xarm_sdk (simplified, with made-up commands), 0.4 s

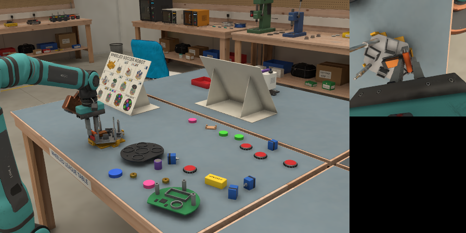R 448 267 65, 0 0 -100, -100 -8 0, 23. Base. Camera -100 -1189 670, 52 78 -34, 82 -56 -4
arm.set_servo_cartesian([448.2, 267.4, 65.0, -179.9, -0.2, -85.5])
arm.set_gripper_position(174)
base.move(0.0, 0.0, 0.0)

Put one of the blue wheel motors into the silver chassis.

arm.set_servo_cartesian([450.7, 261.5, 80.8, -179.9, -0.3, -85.5])
arm.set_gripper_position(173)
base.move(0.0, 0.1, 0.0)
